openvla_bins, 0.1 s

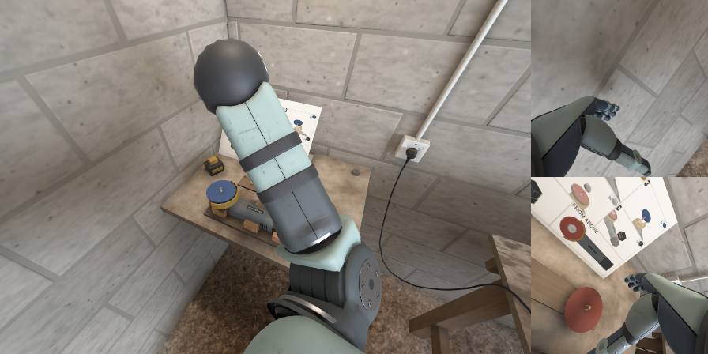R 65 -12 715, 9 80 60, 67 -49 55, 81, tips 13 -24 95, 18 103 95, 3 103 97, -10 103 93. L -464 228 303, -6 71 70, 85 40 -34, 81, tips 13 11 103, 18 -89 104, 3 -90 105, -10 -90 102. Base. Head -58 45. Camera 630, 0 -71 -70

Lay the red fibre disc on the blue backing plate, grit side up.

131 137 138 128 132 132 255 128 128 128 128 128 128 128 128 128 128 128 128 128 128 128 128 128 128 255 128 128 128 128 128 128 128 128 128 128 128 128 128 128 128 128 128
